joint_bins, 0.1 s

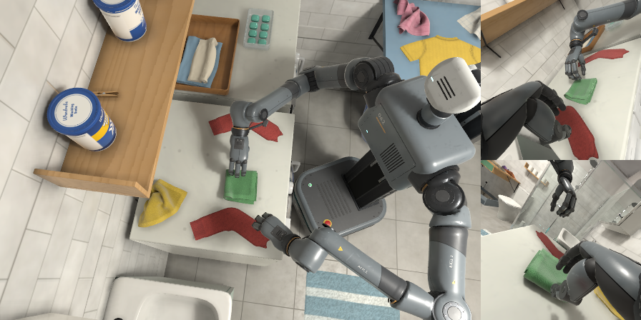R joints 14 37 -9 112 76 -67 -36, 558 -152 907, 16 30 -94, 42 84 34, 31, tips 17 26 123, 26 72 124, 6 76 125, -15 73 121. L joints 58 76 -57 122 93 -40 -8, 551 100 995, 10 -16 -98, -45 87 -19, 29, tips 17 -24 124, 26 -70 124, 6 -70 124, -15 -70 121. Torso joints 636. Base. Camera 692 213 2095, -11 -31 -94, -94 34 0

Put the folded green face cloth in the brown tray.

127 128 127 127 128 129 126 92 128 125 129 128 130 128 128 128 128 128 128 128 128 128 128 128 128 128 128 78 128 128 128 128 128 128 128 128 128 128 128 128 128 128 128 128
